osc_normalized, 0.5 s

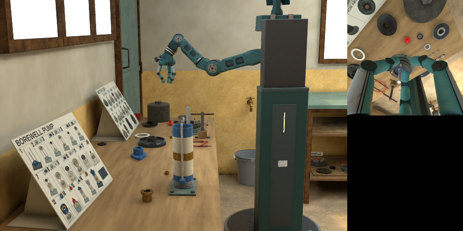R 266 570 269, 0 0 -100, 25 -97 -1, 27, tips 0 -22 152, 19 11 152, -19 11 152. Base. Camera -2222 581 565, 98 -2 -20, -2 -100 -2

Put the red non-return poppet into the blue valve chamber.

[0.014, -0.046, -0.607, 0.000, 0.000, 0.000, 0.63, 0.000, 0.000, 0.000, 0.000, 0.000, 0.000, 0.000, 0.000, 0.000, 0.000, 0.000, 0.000]
